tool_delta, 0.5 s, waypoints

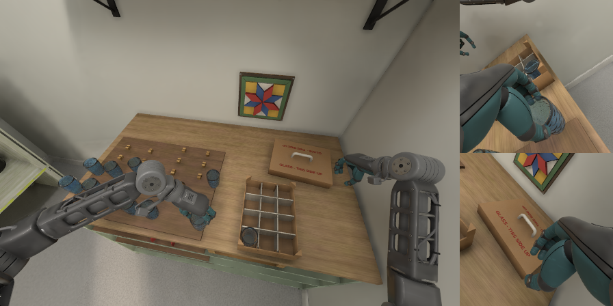R 412 539 340, 0 100 0, -17 0 99, 34, tips 15 22 124, 23 71 125, 6 71 125, -10 41 67. L -105 582 208, 0 100 0, -98 0 20, 46, tips 15 -14 124, 24 -76 125, 6 -76 125, -10 -40 62. Base. Camera 1573, 0 77 64, 100 0 0

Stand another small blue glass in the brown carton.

R499500500500500500501t500500500i500500500m500500500r500500500 L468407452500500498485t501486498i499507499m500508498r500499496 B500500500
